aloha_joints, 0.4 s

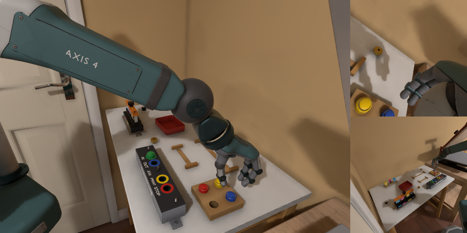R joints -41 22 95 26 0, 509 411 939, 0 0 -100, 76 66 0, 31, tips 15 24 125, 24 70 126, 6 70 125. Torso joints 492. Base. Camera 570 48 1263, -47 77 -43, 85 52 0
[-0.717, 0.387, 1.658, 0.454, 0.003, 0.32, 0.015, 0.024, 0.125, 0.024, 0.070, 0.126, 0.006, 0.070, 0.125, 0.492, 0.000, 0.000, 0.000]

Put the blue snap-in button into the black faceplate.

[-0.717, 0.432, 1.705, 0.360, 0.003, 0.33, 0.016, 0.023, 0.124, 0.024, 0.070, 0.126, 0.006, 0.071, 0.125, 0.492, 0.000, 0.000, 0.000]
